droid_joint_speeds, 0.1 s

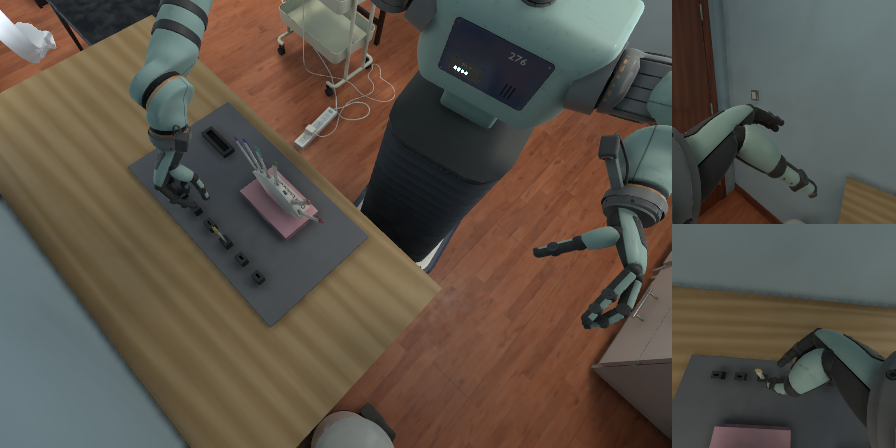R joints 95 78 -98 84 -86 55 -124, 590 -321 177, -7 62 -78, 74 -49 -45, 11, tips 13 23 105, 13 55 106, 5 36 62. L joints -46 121 70 141 57 -80 172, 467 227 394, 72 -43 -54, -66 -67 -35, 81, tips 13 10 103, 18 -89 104, 3 -89 105. Torso joints 240. Base. Camera 736 29 829, -36 -16 -92, -55 83 8

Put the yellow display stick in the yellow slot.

[-0.30, 0.10, 0.14, 0.18, -0.04, -0.73, -0.25, 0.87, 0.000, 0.000, 0.000, 0.000, 0.000, 0.000, 0.000, 0.000, 0.000, 0.00, 0.00, 0.00, 0.00, 0.00, 0.00, 0.00, 0.00, 0.000, 0.000, 0.000, 0.000, 0.000, 0.000, 0.000, 0.000, 0.000, 0.000, 0.000, 0.000, 0.00]
